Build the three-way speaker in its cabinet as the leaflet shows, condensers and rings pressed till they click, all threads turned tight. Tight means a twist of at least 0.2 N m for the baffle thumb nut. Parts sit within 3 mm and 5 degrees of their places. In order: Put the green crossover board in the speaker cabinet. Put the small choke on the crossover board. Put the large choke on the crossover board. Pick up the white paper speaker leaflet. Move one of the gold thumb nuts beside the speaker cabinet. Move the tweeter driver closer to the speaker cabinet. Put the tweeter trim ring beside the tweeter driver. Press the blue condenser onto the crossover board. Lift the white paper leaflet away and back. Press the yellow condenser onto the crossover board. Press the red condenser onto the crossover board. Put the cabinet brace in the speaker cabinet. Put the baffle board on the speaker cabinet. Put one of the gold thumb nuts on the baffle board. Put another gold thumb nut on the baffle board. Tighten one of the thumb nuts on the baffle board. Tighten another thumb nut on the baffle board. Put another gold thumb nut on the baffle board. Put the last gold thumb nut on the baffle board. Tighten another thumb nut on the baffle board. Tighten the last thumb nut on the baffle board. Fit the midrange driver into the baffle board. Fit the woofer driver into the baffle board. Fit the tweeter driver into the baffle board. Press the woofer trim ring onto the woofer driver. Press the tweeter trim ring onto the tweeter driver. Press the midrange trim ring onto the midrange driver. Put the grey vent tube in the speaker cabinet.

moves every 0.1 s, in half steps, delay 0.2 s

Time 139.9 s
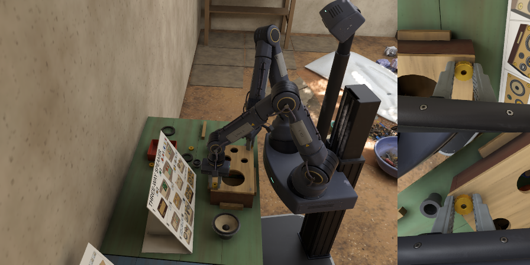C539 R566785570500600500427500432024e581667620 L521784508500600499408500539023e577671500

R502500501500606500500 L500500500500606500500
R502498501500606500500 L500500500501604498500
R502498501500604500500 L500498500501602498500
R504498501498606499500 L500498500500606500500
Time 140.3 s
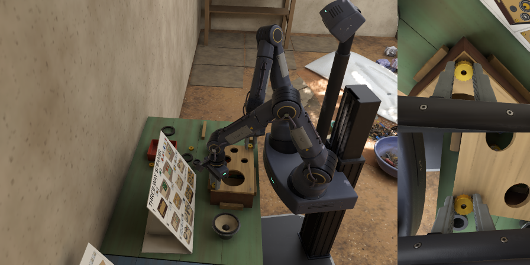C539 R566785570500600500400500503024e583666617 L521784508500600500462500592023e575672491

R504498499498606501500 L500498500500606500500
R504498499500606500500 L500498500500606500500
R504498501500604500500 L500498500500604500500
R504498501500604500500 L500498500500604500500
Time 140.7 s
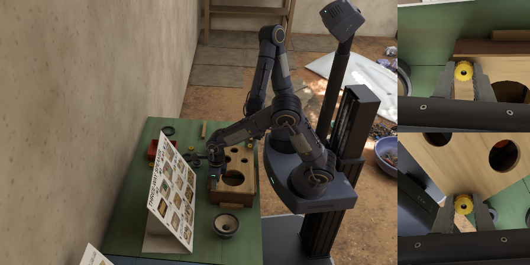C539 R566785570499600500433500574024e585665615 L521784508500600499540500592023e574673484

R504498501500606500500 L500498500502604501500
R504498499498606499500 L500498500502604501500
R504498499498606499500 L502498501500604500500
R504498499498606499500 L502498501500604500500
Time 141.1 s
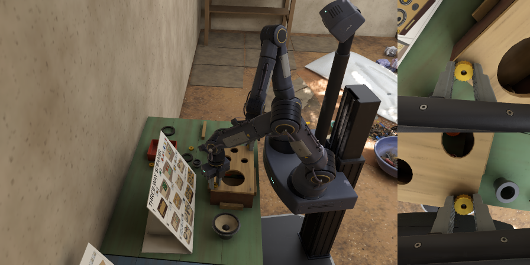C539 R566785570499600500506500600024e586664613 L521784508500600500593500537023e573675477

R502498499498604499500e502500499 L502498501500604500500
R502498499498604499500 L502498501500604500500
R502498499498604499500 L502498501500604500500
R502498499498606499500 L502498501500606500500
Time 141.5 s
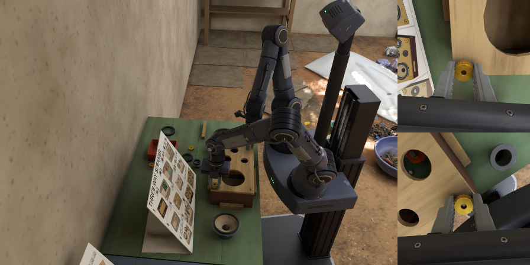C539 R566785571500600500575500566024e587663612 L521784508500600500592500460023e572678471

R502498499498604501500 L502498501500604500500
R502498499498608501500 L502498501500606500500
R502498499500604500500 L502498501500602500500
R502498499500574500500 L502498501500574500500
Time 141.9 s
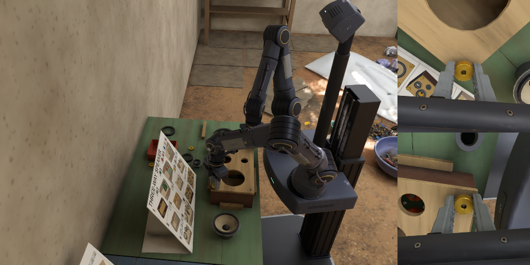C539 R566785571500600500600500492024e589662610 L521784508500600500536500407023e570682466

R502498499500530500500 L502498501500532500500
hold
hold
R502498499499500502510 L502498501500498500510
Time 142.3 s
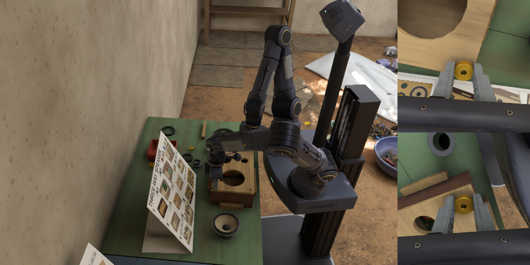C539 R566785571500600500592500460024e590662609 L521784508500600500503500400023e570683463

R502498499500500500508 L502498501500498500508
hold
hold
hold
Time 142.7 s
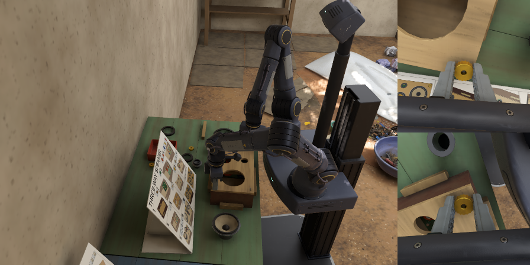C539 R566785570500600500591500459034e590662609 L521784508500600500503500400034e570683463

hold
R502500501499486502500 L502498501500488500500
R502500501500446500500 L502498501500448500500
R502498501500412500500 L502498501500412500500
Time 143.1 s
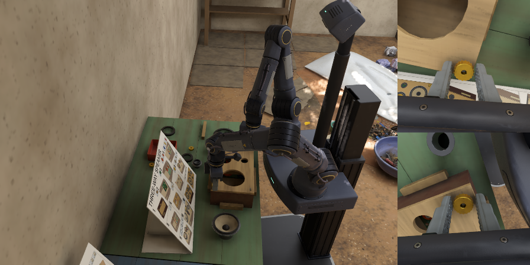C539 R566785570499600500593501464032e590662609 L521784508500600500507500400031e570683464

R499498502500396500500 L502500499500396500500
R501498502500394500500 L502500501500394500500
R502500501500394500500 L502498501500394500500
R502500499500394500500 L502498501500394500500
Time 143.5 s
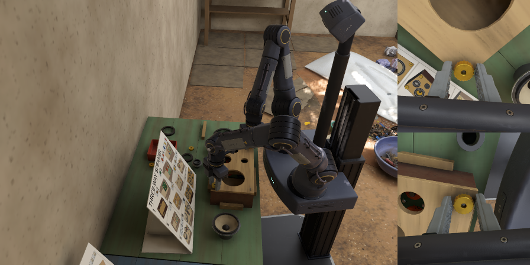C539 R566785570500600500594500534032e589663611 L521784508500600500571500429031e571680469

R502500499500394500500 L502498501500396500500
R502498501500396500500 L502498501500398500500
R502498501502394501500 L502498501500394500500
R500498500501394502500 L502498501500396500500
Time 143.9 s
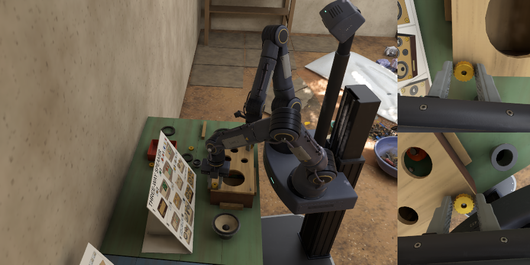C539 R566785570500600500541500591032e587664613 L521784508500600500600500501031e572677474

R502500501500394500500 L502498499500394500500
R502500501500396500500 L502498499500394500500
R502500501500394500500 L502500501500394500500
R502498501502396501500 L502500501500398500500
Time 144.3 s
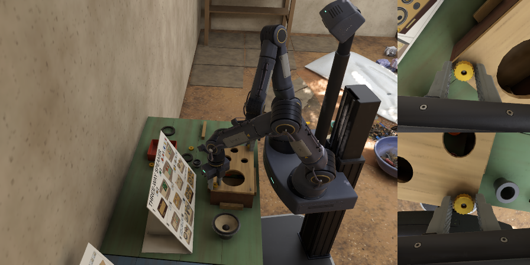C539 R566785570500600500464500593032e586664615 L521784508500600500569500573031e574674481

R502498501502396501500 L502498501500398500500
R502498499500396500500 L502498501500396500500
R502500499500394500500 L502498501500394500500
R502500501500392500500 L502498501500394500500
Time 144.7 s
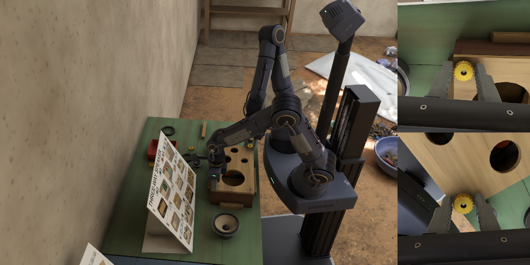C539 R566784570500600500408500540032e584665617 L521784508500600500498500600031e575672487

R502500501502394501500 L502500499500396500500
R502498501502396501500e488508513 L502500499500398500500
R501498498500394500500 L502500501500394500500
R502500501500396500500 L502498501500396500500
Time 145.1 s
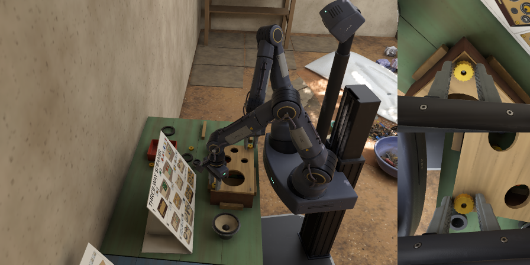C539 R566785570500600500408500462032e582667619 L521784508500600500427500569031e576671495

R502500501499394502500 L502498501500394500500
R502498499500394500500 L502498499500396500500
R502498499500396500500 L502498499499396502500
R502500501500396500500 L502500501500396500500
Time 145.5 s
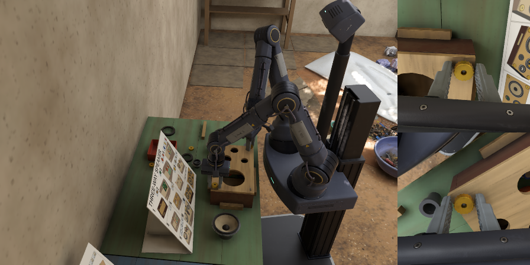C539 R566785570500600500463500407032e580668622 L521784508500600500400500496031e577671503

R502500501502396501500 L502500501500396500500
R500498500500408500500 L501498498500410500500
R501498498500446500500 L502498499500448500500
hold
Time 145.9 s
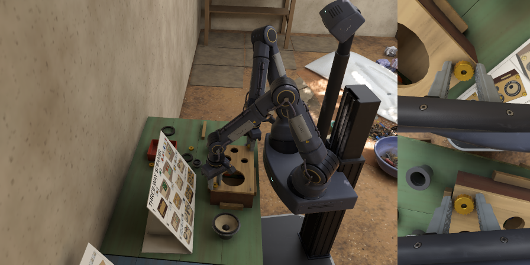C539 R566785570500600500536500407032e577670624 L521784508500600500430500429031e578672513

R502500499
hold
R502498501499500502468 L502500501500500500469
hold
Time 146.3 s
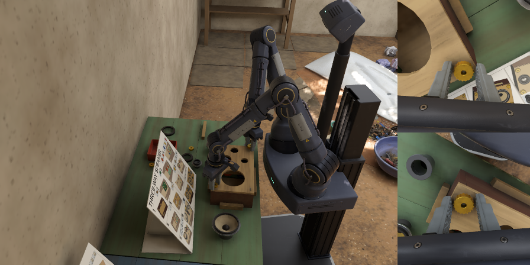C539 R566785570500600500543500410032e577670624 L521784508500600500435500424031e578672514

R502500499500500500500
R502500499
hold
hold
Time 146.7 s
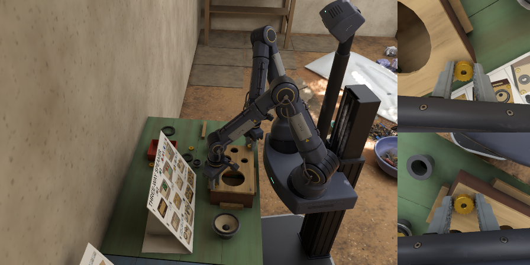C539 R566785570500600500543500410024e577670624 L521784508500600500435500424024e578672514

R502498501500514500500 L502498501500514500500
R502498501500554500500 L502498501500554500500
R502498501500590500500 L502498501500588500500
R502498501500604500500 L502498499500602500500
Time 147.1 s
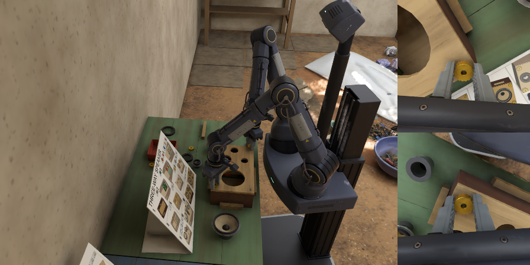C539 R566785570500600500527500404023e578670624 L521784508500600500423500436024e578672512

R502498501500606500500 L502498499500606500500
R502498501500604500500 L502498499500604500500
R502498499498602499500 L502498501500602500500
R502498499498604499500 L502498501500602500500
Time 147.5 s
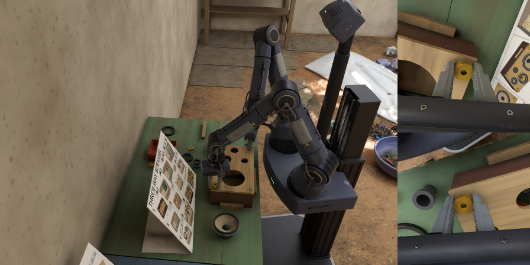C539 R566785570500600500450500413023e580668621 L521784508500600500400500510024e577671502

R502498499499604502500 L502498501500604500500
R502498499499604502500 L500498500500604500500
R502498499500608500500 L500498500500606500500
R502498499498606499500 L500498500501604498500
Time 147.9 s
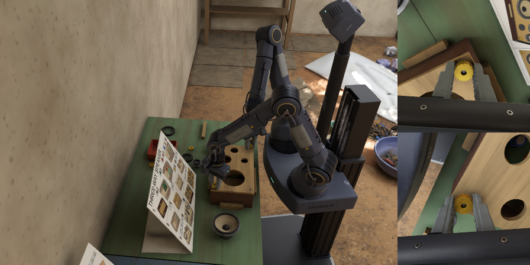C539 R566785571500600500403500474023e582666618 L521784508500600499436500577024e576671494

R502498499498604499500 L500498500501604498500
R502498499500606500500 L500498500500606500500
R502498499500606500500 L500498500500606500500
R502498501498608499500 L500498500500606500500
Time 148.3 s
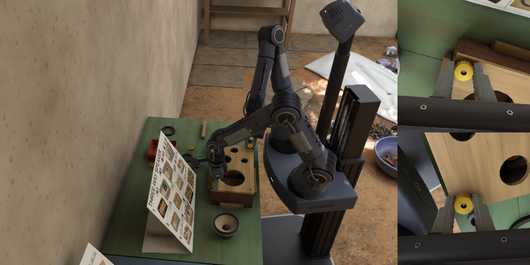C539 R566785570500600500413500550023e584665616 L521784508500600500510500600024e574673486

R502498501498606499500 L502498501502604501500
R502498501500606500500 L502498501502606501500
R502498501500604500500 L502498501500604500500
R502498501500606500500 L502498501500604500500
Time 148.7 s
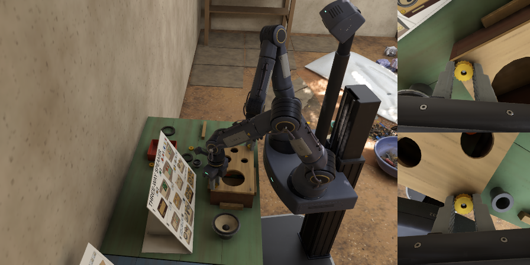C539 R566785570500600500476500597023e586664614 L521784508500600500578500562024e573675479

R502498501500608500500 L502498501500606500500
R502498501498606499500 L502498501500606500500
R502498501498604499500 L502498501500604500500
R502498501500606500500 L502496501500604500500
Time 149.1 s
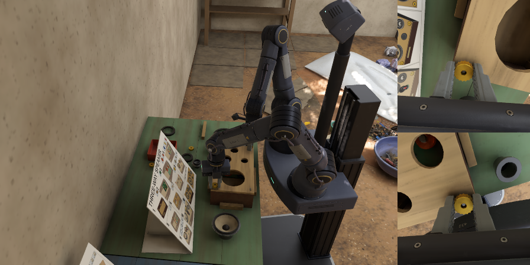C539 R566785570500600500553500585023e587663612 L521784508500600500599500488024e572677473

R502496501500606500500e503498497 L502496501500606500500
R502496501500606500500 L502496501500606500500
R502496501500604500500 L502496501500604500500
R502496501500604500500 L502496501500604500500
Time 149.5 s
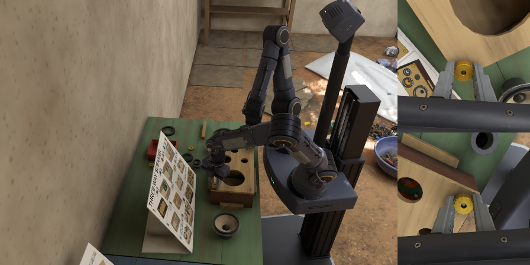C539 R566785570500600500598500522023e588663611 L521784508500600500561500421024e571681467

R502496501499592502500 L502496501500590500500
R502496501499554502500 L502496501500554500500
R502496501500516500500
hold
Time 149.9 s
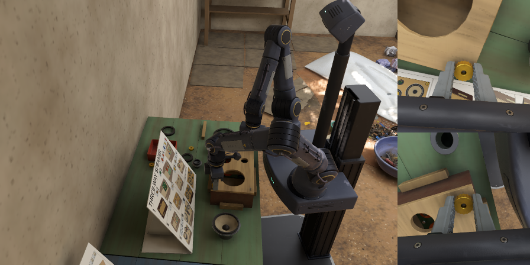C539 R566785570500600500592500461023e590662609 L521784508500600500504500400024e570684463

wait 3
R502494501 L502494501
hold
hold
R502494501500500500510 L502494501500500500510
R502494501500500500508 L502494501500500500508
hold
hold
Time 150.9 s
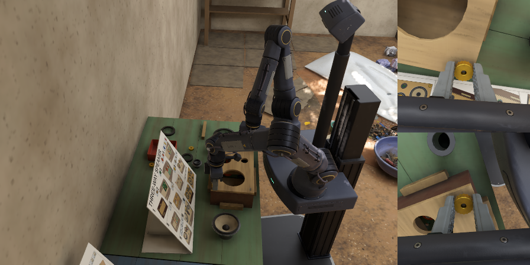C539 R566785570500600500592500460023e590662609 L521784508500600500503500400024e570684463

R504498501500486500500 L504498501500488500500
R502500501500446500500 L502500501500448500500
R501500502500412500500 L502500501500412500500
R501500502500398500500 L502500501500396500500
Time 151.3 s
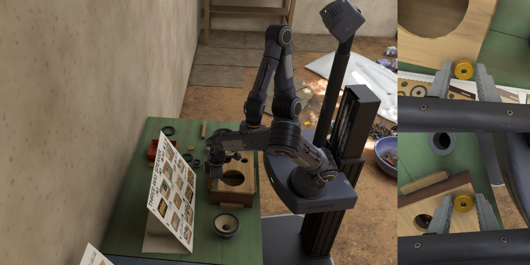C539 R566784570500600500595500469031e590662610 L521784508500600500512500401032e570682464

R502500501500394500500 L502498501500394500500
R502498501502394501500 L502498501500396500500
R502498501499396502500 L502498501500396500500
R502500499500396500500 L502498501500396500500
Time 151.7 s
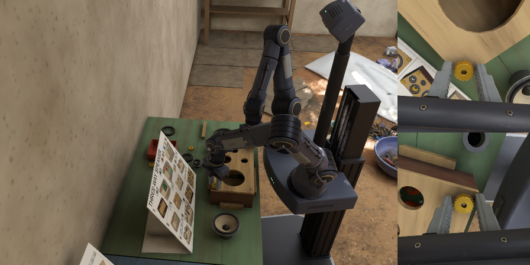C539 R566784571500600500590500544031e588663612 L521784508500600500578500437032e571679470

R502500501500394500500 L502498501500394500500
R502498501500394500500 L502498501500394500500
R502498501500394500500 L502498501500396500500
R502498501502392501500 L502498501500394500500
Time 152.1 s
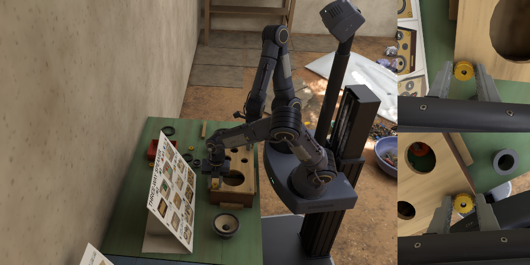C539 R566784571500600500533500594031e587664614 L521784508500600500599500511032e573676476

R502500501502394501500 L502498499500396500500
R502500499500396500500 L502498501500396500500
R502498499500396500500 L502500501500396500500
R502498501500394500500 L502500501500394500500
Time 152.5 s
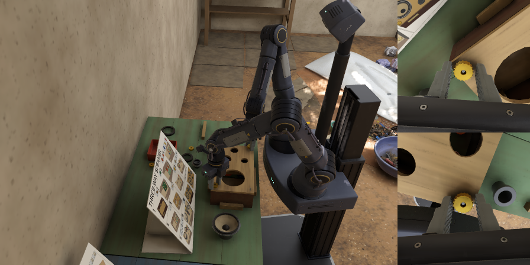C539 R566784571500600500455500589031e586664615 L521784508500600500562500578032e574674482

R502500501500394500500 L502498499500394500500
R502500501499394502500 L502498499500394500500
R502498501501394502500 L502498501500396500500
R502498501502396501500 L502498501500398500500
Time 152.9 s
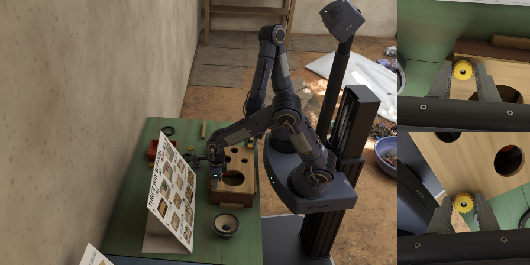C539 R566784571500600500404500530031e584665617 L521784508500600500487500599032e575672489

R500498500500396500500 L502500501500396500500
R501500498500396500500 L502500501500396500500
R502500501502394501500e486510515 L502498501500394500500
R502498501502394501500 L502498499500394500500
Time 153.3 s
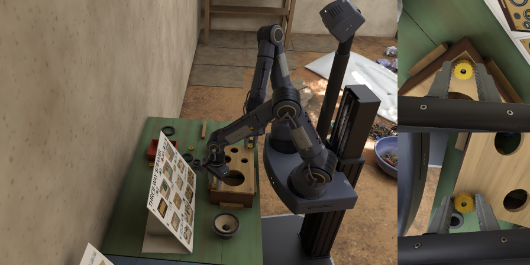C539 R566784571500600500411500454031e583666619 L521784509500600500421500561032e576671497

R502498501500394500500 L502498499500394500500
R502500499500394500500 L502498501499396502500
R502500499500394500500 L502500501498396499500
R502498501500394500500 L502500499500394500500
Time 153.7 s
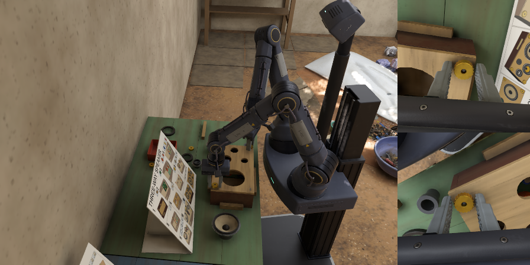C539 R566784571500600500471500404031e580668622 L521784508500600500401500486032e578671505

R502498501500408500500 L502498499500408500500
R502500499500446500500 L502498501500448500500
hold
hold
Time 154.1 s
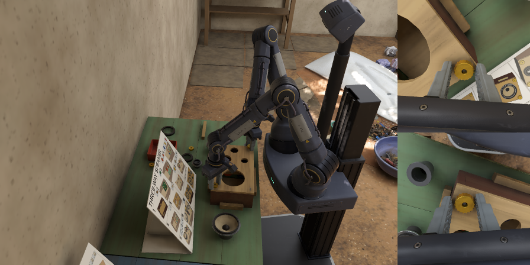C539 R566784571500600500541500409031e578670624 L521784509500600500433500425032e578672513

hold
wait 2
L502500499
R502500499 L503502497
hold
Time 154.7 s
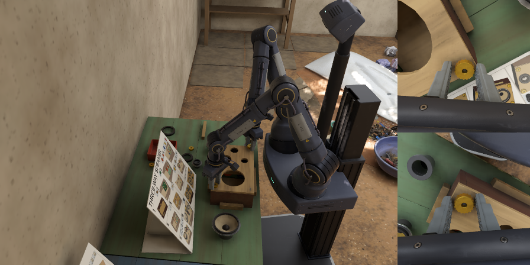C539 R566784571500600500543500410031e578670624 L521784509500600500435500424032e578672513

hold
R502500501499500502469 L502498501500500500468
hold
R502500499500500500500
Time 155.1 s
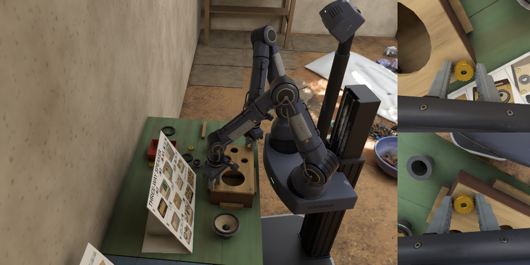C539 R566784570500600500543500410031e578670624 L521784508500600500435500424032e578672513

hold
R501498498500502500500
R501498498500532500500 L502500501500532500500
R501498498500574500500 L502500501500574500500
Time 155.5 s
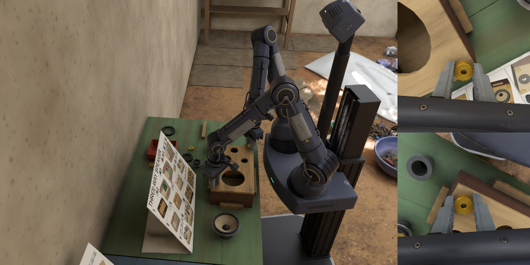C539 R566785571500600500543500410024e578670624 L521784508500600500435500424024e578672513

R501498498500598500500 L502500501500600500500
R501498498500606500500 L502500501502606501500
R502498501500606500500 L502500501502604501500
R502498501500606500500 L502500501500604500500
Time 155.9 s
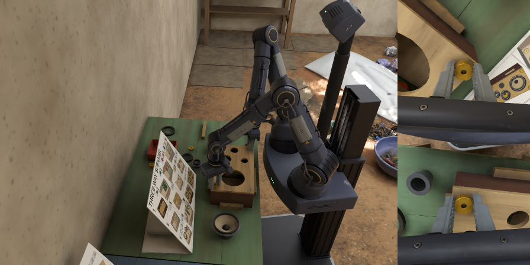C539 R566785571500600500489500401024e580668622 L521784508500600499405500470024e577671506

R502498501500604500500 L502498501500604500500
R502498501498606501500 L502498501500606500500
R502498501499606502500 L502498501501606498500
R502498501500606500500 L502498501501606498500
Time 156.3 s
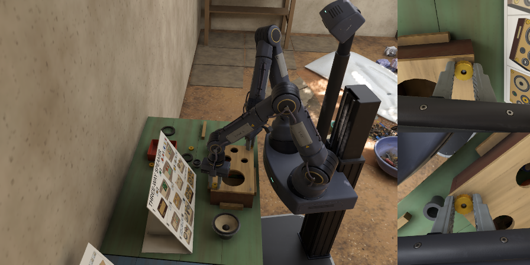C539 R566785570500600500421500438024e582667619 L521784508500600499411500546024e577671497

R502498501500606500500 L502498501500604500500
R502498501500604500500 L502498501500604500500
R502498501498604499500 L502498501500604500500
R502498501498606499500 L502498501500604500500
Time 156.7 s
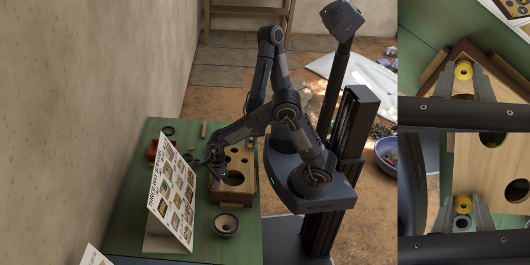C539 R566785570500600500401500514024e584666617 L521784508500600499472500596024e575672489

R504498501500606500500 L502498501500606500500
R504498501500606500500 L502498501501604498500
R504498501498608499500 L502498501500606500500
R504498501498604499500 L502498501500604500500
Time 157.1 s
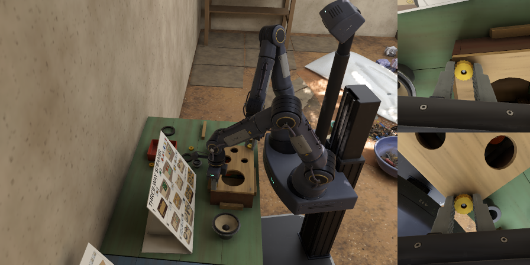C539 R566785570499600500440500580024e586665615 L521784508500600500548500588024e574674482

R504498499500606500500 L502498501500606500500
R504498499498606499500 L502498501500604500500
R502498501498604499500 L502498501500604500500
R502498501498604499500 L502498501500604500500
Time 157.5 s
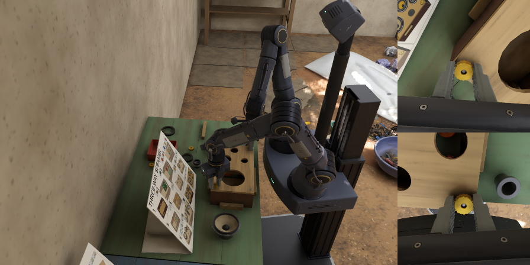C539 R566785570499600500516500599024e587664613 L521784508500600499596500527023e573676475

R502498499498604499500 L502498501500604500500
R502498499498606499500 L502498501501606498500
R502498499500606500500 L502498501501606498500
R502498499500604500500 L502498501500604500500
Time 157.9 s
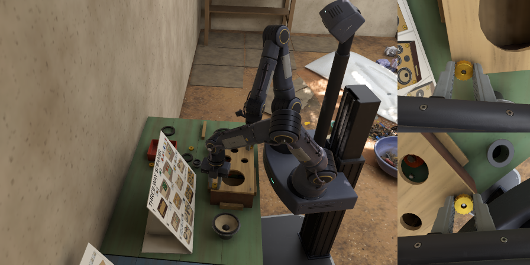C539 R566785571500600500581500558024e589663611 L521784508500600499587500450023e571680469

R502498499498606499500 L502498501500604500500
R502498499498604499500 L502498501500602500500
R502498499500576500500 L502498501500574500500
R501498498500532500500 L502498501500532500500
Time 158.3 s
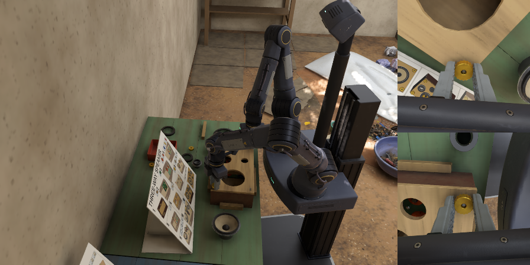C539 R566785571500600500598500483024e590662609 L521784508500600500526500404023e570683464

hold
hold
R501498498499498502510 L502498501500498500510
R501498498499498502508 L502498501500498500508
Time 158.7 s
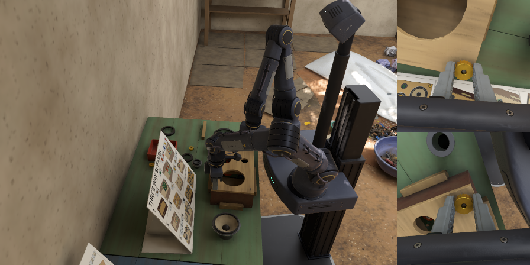C539 R566785571500600500591500459024e591662608 L521784508500600500503500400023e570684463

hold
hold
R502498501
hold
